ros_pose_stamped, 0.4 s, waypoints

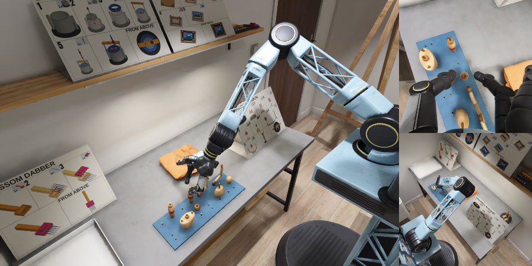R 534 548 123, 23 48 -85, 93 -36 5, 37, tips 0 -32 176, 30 125 157, 0 29 178, -30 125 157. Base. Camera -64 919 880, 66 -49 -57, -63 -78 -6
pose: {position: {x: 0.5340, y: 0.5479, z: 0.1229}, orientation: {x: -0.788, y: -0.551, z: -0.240, w: 0.135}}
gripper: {position: 0.0375}
thumb: {thumb_x: 0.0000, thumb_y: -0.0315, thumb_z: 0.1756}
index: {index_x: 0.0303, index_y: 0.1250, index_z: 0.1565}
middle: {middle_x: 0.0000, middle_y: 0.0292, middle_z: 0.1778}
ring: {ring_x: -0.0303, ring_y: 0.1245, ring_z: 0.1572}
base: {forward: 0.0000, left: 0.0000, turn_left: 0.000}

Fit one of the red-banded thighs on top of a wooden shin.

pose: {position: {x: 0.5337, y: 0.5465, z: 0.0663}, orientation: {x: -0.788, y: -0.550, z: -0.241, w: 0.136}}
gripper: {position: 0.0372}
thumb: {thumb_x: 0.0000, thumb_y: -0.0317, thumb_z: 0.1755}
index: {index_x: 0.0303, index_y: 0.1258, index_z: 0.1561}
middle: {middle_x: 0.0000, middle_y: 0.0294, middle_z: 0.1777}
ring: {ring_x: -0.0303, ring_y: 0.1236, ring_z: 0.1574}
base: {forward: -0.0002, left: 0.0000, turn_left: 0.000}
